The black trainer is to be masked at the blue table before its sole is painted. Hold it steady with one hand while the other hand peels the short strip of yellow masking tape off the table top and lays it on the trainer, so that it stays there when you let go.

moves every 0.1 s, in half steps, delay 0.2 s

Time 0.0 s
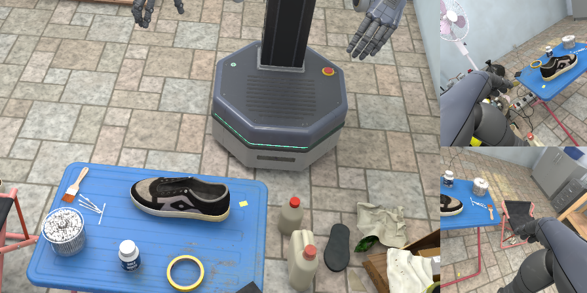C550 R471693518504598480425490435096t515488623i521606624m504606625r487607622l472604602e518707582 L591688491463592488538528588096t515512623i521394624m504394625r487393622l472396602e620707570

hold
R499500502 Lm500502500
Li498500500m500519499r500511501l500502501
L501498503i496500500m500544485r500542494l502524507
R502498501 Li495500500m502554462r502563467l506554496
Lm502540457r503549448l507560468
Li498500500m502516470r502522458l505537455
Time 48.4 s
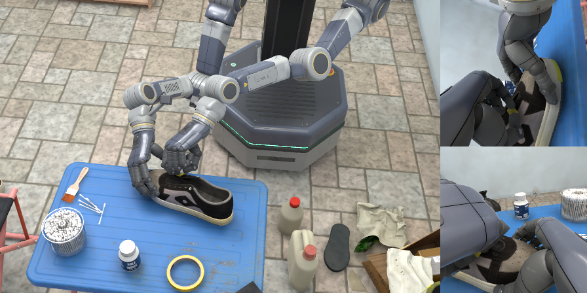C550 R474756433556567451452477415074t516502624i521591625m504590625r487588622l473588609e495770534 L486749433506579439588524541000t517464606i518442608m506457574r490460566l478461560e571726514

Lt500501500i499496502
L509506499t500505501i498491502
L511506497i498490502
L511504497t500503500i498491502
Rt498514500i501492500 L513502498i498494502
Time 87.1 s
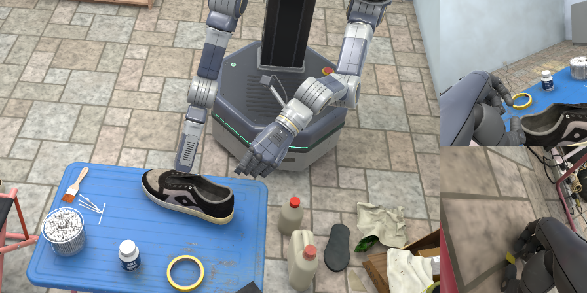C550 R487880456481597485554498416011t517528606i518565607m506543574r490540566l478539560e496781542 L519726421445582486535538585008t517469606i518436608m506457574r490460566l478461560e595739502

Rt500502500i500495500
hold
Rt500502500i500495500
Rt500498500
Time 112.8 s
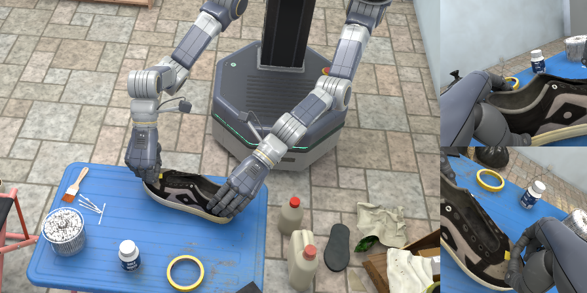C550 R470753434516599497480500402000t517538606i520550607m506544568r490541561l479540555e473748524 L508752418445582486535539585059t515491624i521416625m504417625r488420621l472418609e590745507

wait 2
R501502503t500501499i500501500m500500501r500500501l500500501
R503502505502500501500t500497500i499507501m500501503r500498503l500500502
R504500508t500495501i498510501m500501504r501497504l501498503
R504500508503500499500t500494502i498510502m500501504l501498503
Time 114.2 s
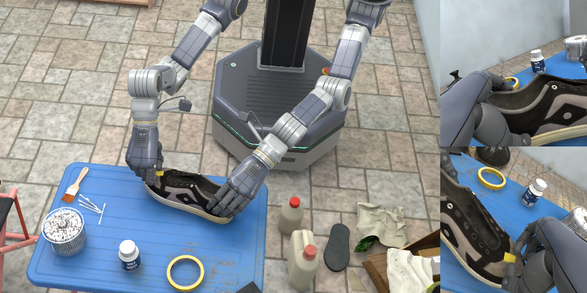C550 R470753435517599498480502402007t517531607i518563607m507544573r490540565l479539559e472748524 L508752418445582486535539585059t515491624i521416625m504417625r488420621l472418609e590745507

Rm500500497r500500497l500500497
Rm500500497r500500497
R501498503m500500497l500501498
Ri500499500r499501498
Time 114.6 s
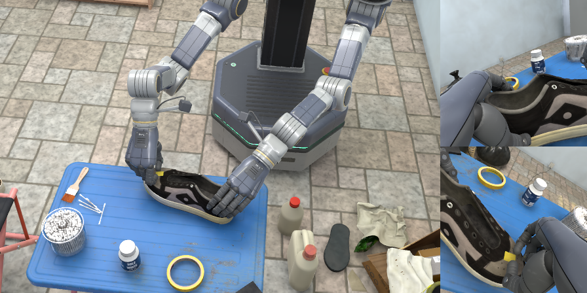C550 R470753435517599498480502402003t517534605i518560606m507543570r491540562l479539556e472748524 L508752418445582486535539585059t515491624i521416625m504417625r488420621l472418609e590745507

R503498503t500502500i500498500m500501498l500501499
R503498503
Rr500501499
R501498503
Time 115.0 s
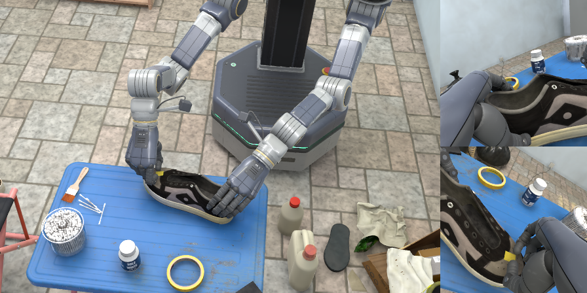C550 R470753436517599498480502402002t517535605i518560607m507544567r490541560l479540554e472748524 L508752418445582486535539585059t515491624i521416625m504417625r488420621l472418609e590745507

R501498504t500501500i500499500m500500501r500501500
Rm500499502r500500501l501499501
R501498503t500499500m500499503r500500502l501499502
Rt500497501i500502502m499500506r500500504l500500503
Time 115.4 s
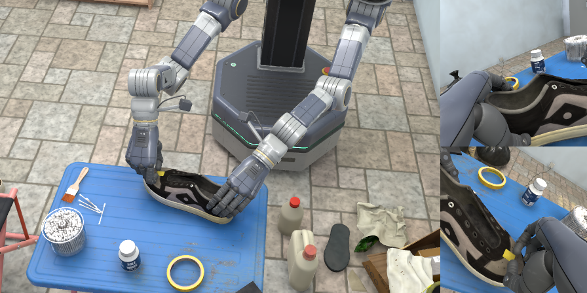C550 R470753436517599498480502402001t517535606i518559607m507544566r490541559l478541554e472749524 L508752418445582486535538585059t515491624i521416625m504417625r488420621l472418609e590745507

Rm500500503r500500504l500500503
Ri499503502m500500502
Rm500500502r500500502l500500502 Lt506482499
Rl500500501
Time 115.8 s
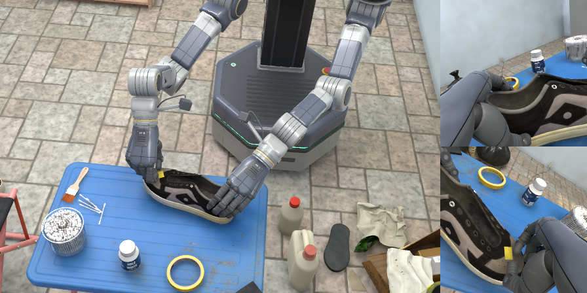C550 R470753436517599498480502402003t517533607i519560607m506544571r490541563l478540557e472749524 L508752418445582486535539585059t515491624i521416625m504417625r488420621l472418609e590745507

Rm500500502r500499501
Rr500499501l501499501
Rm500500501
R499500502
hold
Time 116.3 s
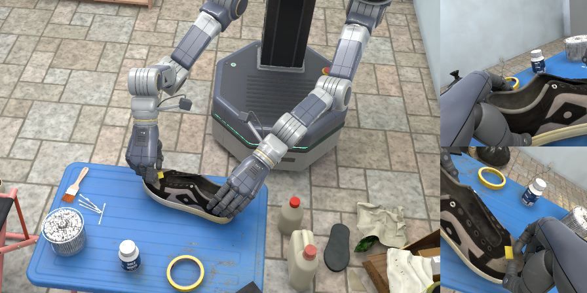C550 R470752436517599498480501402005t517532607i518562608m506543574r490540566l479539560e472749524 L508752418445582486535539585059t516491625i521416625m504417625r488420621l472418609e590745507

R497498501499500502500 Lt504482498
R497498501497500501500i500500501
R497498503
R495496503497500501500
R495494503495500503500
R492492504493502502500i500499499
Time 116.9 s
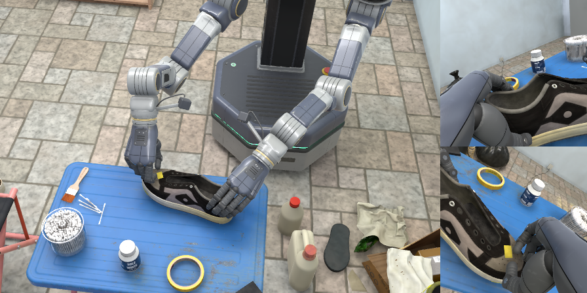C550 R469752437516599497480500402005t517532607i518562609m506543574r490540566l479539560e472749525 L508752418445582486535539585059t516491625i521416625m504417625r488420621l472418609e590745507

R489488507491502501500 Lt502483499r500501501
R486484510489502503500
R485480512489502503500
R491484508
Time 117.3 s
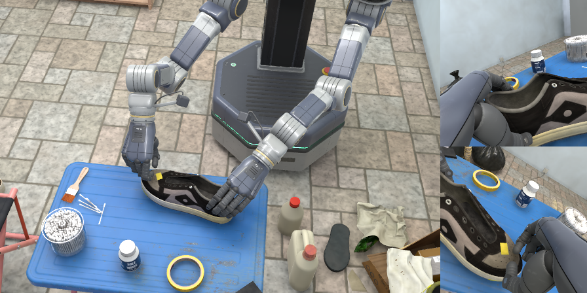C550 R467751437515599492479495402005t517532607i518561608m506543574r490540566l479539560e471751526 L508752418445582486535539585059t517491625i521416625m504417625r488420621l472418609e590746507

Lt501483498r500502500
hold
hold
R501498503
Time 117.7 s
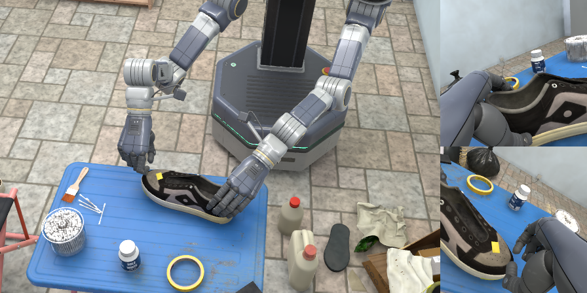C550 R465748438514598487478490403005t517532607i518561608m506543574r490540566l479539560e470752528 L508752418445582485535539585059t516491625i521416625m504417625r488420622l472418609e590746507

R501496503497500501500t500496500i500504500 Lt501487499i499507500m500503500r500501500
R496482507491500501500t499488501i498513500 Lt500496500i500502500m500501500
R489468513487500502500t498482504i497520505e489504513 Lt500501500i500499500m500499500r500499500l500499500
R487460519482500503500t497484509i498519510e485506518 Lt500502500i500498500m500498500r500498500l500497500
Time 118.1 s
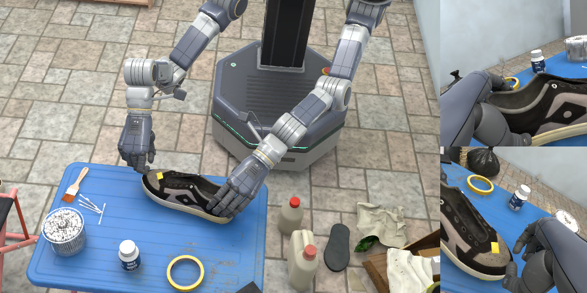C550 R465748438513598486478489403006t517532607i518562608m506543574r490540566l479539560e470752528 L508752418445582486535539585060t516491624i520416625m504417625r488421622l472418609e590746507

R486456523480502504500t497488508 Lt500502500i500497500m500497500r500496500l500496500
R484458528480502504500 Lt500503500i500496500m500496500r500495500
R484462535480500502500t500496502 Lt500511500i500489500m500488500r500484500l501489498
R485466537480500502500t500498501 Lt500516499i500487500m500483500r500479499l500485495
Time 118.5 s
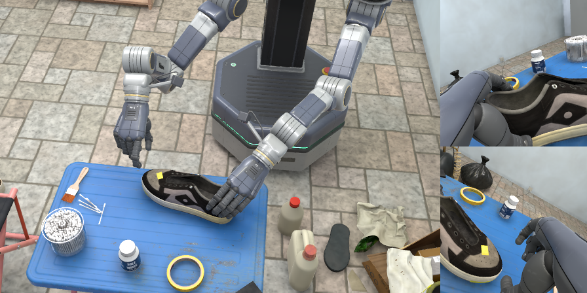C550 R462740442511596474478477405037t515512615i515585617m506543574r490540566l479539560e468754532 L508752418445582486535538585065t515494624i521413625m504415625r487418622l472415609e590745507

R487470538482500503500t501499500 Lt500512499
R489476534484500503500t501500500 Li500494499l500493496
R491480528487500502500 Lr500498500
R492482523489500501500
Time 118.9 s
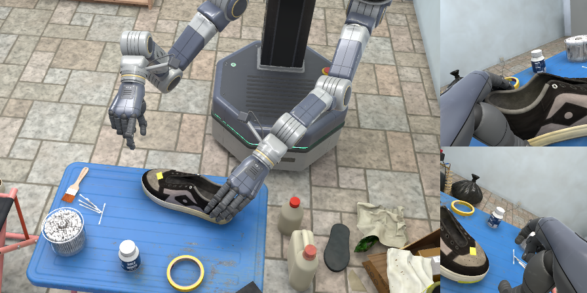C550 R458732449509591460478462410041t514508617i515585618m506543574r490540566l479539560e467759537 L508752418445582486535538585095t515509624i521399625m504398625r487398622l473403606e590745507

R496486520491500501500 Ll499496498
R498490512
hold
hold
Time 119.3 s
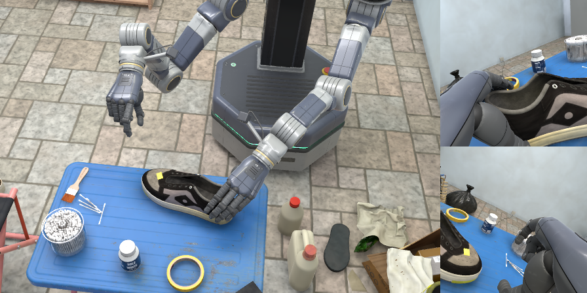C550 R456729454508587451478454414041t515509617i515585618m506543574r490540566l479539560e467762541 L508752418445582486535538585096t515510624i521397625m504397625r487396622l473400605e590745507

hold
L513478504
L525456508
L532444511
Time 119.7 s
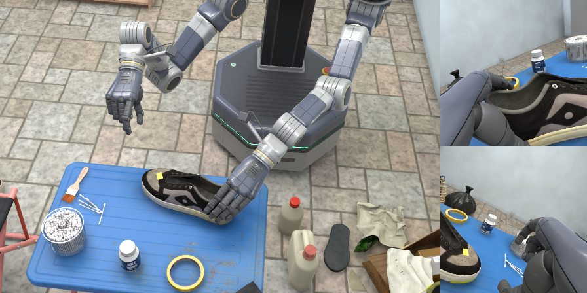C550 R456728454508587451478454414041t515509617i515585618m506543574r490540566l479539560e467762541 L509751418445582486535538586096t515510624i521397625m504397625r487396622l472398604e590745507

L535440509
L535436509
L532434511
L529436508
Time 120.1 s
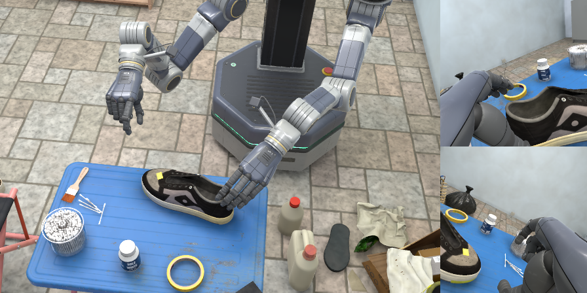C550 R456728454508587451478454414041t515509617i515585618m506543574r490540566l479539560e467762541 L516739420445582485535539585096t515510624i521397625m504397625r487396622l472398604e593745505

L527440509
L523448508
L519458506
L511476504
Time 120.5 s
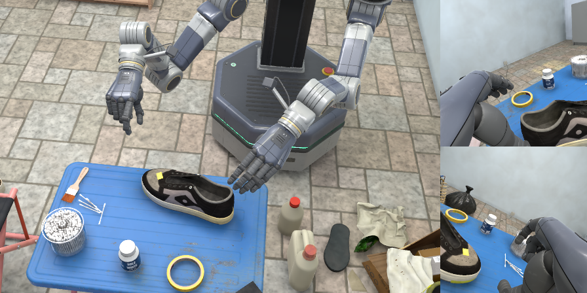C550 R456728454508587451478454414041t515509617i515585618m506543574r490540566l479539560e467762541 L522726422445582485535539585096t515510624i521397625m504397625r487396622l472398604e595741503

hold
hold
hold
hold
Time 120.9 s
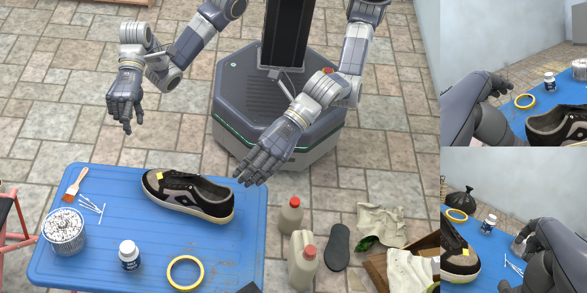C550 R456728454508587451478454414041t515509617i515585618m506543574r490540566l479539560e467762541 L523722422445582486535538586096t515510624i521397625m504397625r487396622l472398604e596738502

hold
hold
hold
hold
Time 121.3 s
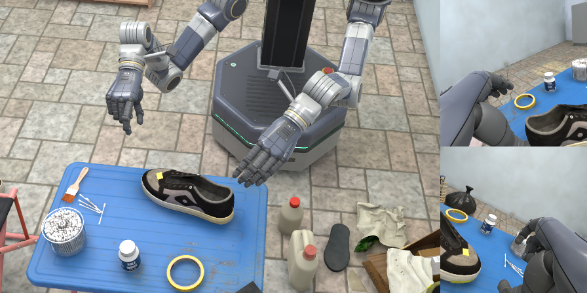C550 R456728454508587451478454414041t515509617i515585618m506543574r490540566l479539560e467762541 L523722422445582486535538585096t515510624i521397625m504397625r487396622l472398604e596738502

hold
hold
hold
hold
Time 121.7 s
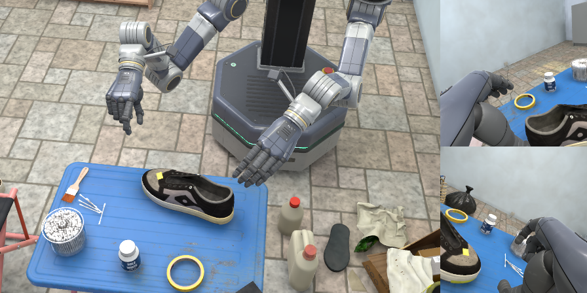C550 R456728454508587451478454414041t515509617i515585618m506543574r490540566l479539560e467762541 L523722422445582486535538585096t515510624i521397625m504397625r487396622l472398604e596738502

done
